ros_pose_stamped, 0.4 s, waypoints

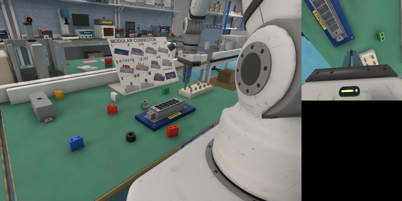R 462 -329 118, 1 -1 -100, 94 -33 1, 7. Base. Camera 26 275 346, 67 -61 -42, -66 -75 4
pose: {position: {x: 0.4616, y: -0.3292, z: 0.1182}, orientation: {x: 0.816, y: 0.578, z: 0.001, w: 0.004}}
gripper: {position: 0.0065}
base: {forward: 0.0000, left: 0.0000, turn_left: 0.000}

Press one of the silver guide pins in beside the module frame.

pose: {position: {x: 0.4339, y: -0.2592, z: 0.1034}, orientation: {x: 0.816, y: 0.579, z: 0.001, w: 0.002}}
gripper: {position: 0.0000}
base: {forward: -0.0001, left: 0.0000, turn_left: 0.000}
